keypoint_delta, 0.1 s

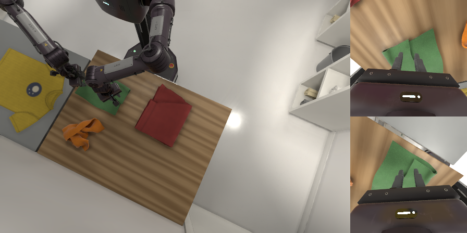R -515 1095 417, 1 100 4, -14 -4 99, 28. L -330 1096 327, 2 100 3, -85 4 -53, 31. Base. Camera 2011, 0 98 19, 100 0 0

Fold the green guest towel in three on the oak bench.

R493499483494501498508498508 L490499486506500497496499510 B500500500
